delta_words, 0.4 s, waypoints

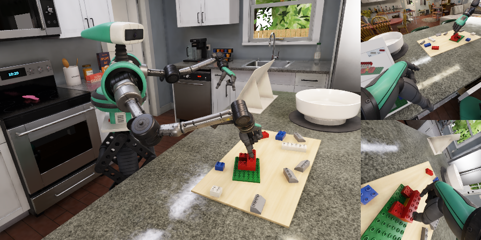R 239 472 843, 27 96 -8, 26 0 96, 31, tips 15 15 124, 15 78 125, 7 44 74, -10 40 66, -21 39 60. L 247 386 1472, -32 87 -38, -75 1 66, 72, tips 15 12 123, 16 -106 124, 6 -43 75, -10 -40 67, -21 -39 59. Base. Camera 1468, -3 36 93, 100 7 0

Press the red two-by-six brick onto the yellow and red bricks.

R down 2 away 1 open 1t500500500i500501500m500500500r500500501l500500500 L right 0 open 1t500500500i500500500m500500500r500500500l499500500 B500500500
